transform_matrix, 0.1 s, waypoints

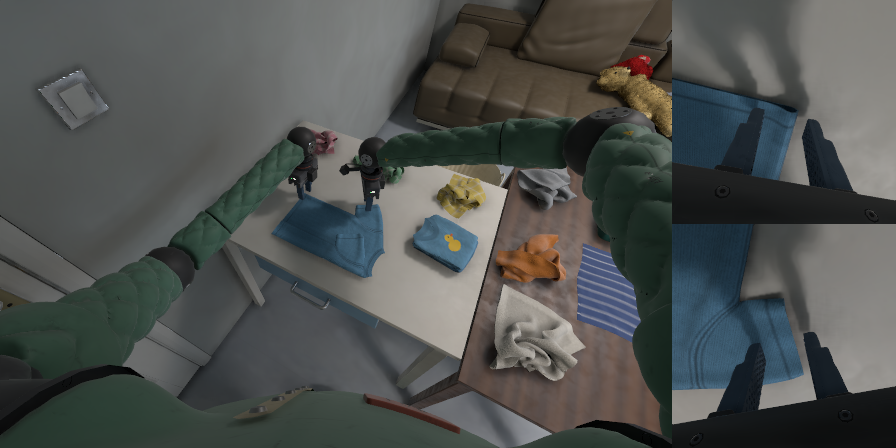R 802 -36 788, -7 -1 -100, 99 13 -7, 36. L 830 187 788, -6 3 -100, 92 -39 -7, 36. Base. Head 6 53. Camera 140 8 1562, 59 6 -81, 10 -100 0
right matrix: -0.132 0.989 -0.066 0.802 0.991 0.132 -0.008 -0.036 0.000 -0.067 -0.998 0.788; gripper: 0.036
left matrix: 0.392 0.918 -0.062 0.830 0.920 -0.391 0.027 0.187 0.000 -0.067 -0.998 0.788; gripper: 0.036
base: 0.000 0.000 0.000
head: 0.098 0.929

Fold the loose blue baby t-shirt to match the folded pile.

right matrix: -0.130 0.989 -0.066 0.802 0.992 0.129 -0.010 -0.036 -0.001 -0.067 -0.998 0.775
left matrix: 0.392 0.919 -0.048 0.830 0.920 -0.391 0.019 0.186 -0.002 -0.052 -0.999 0.774
head: 0.093 0.931
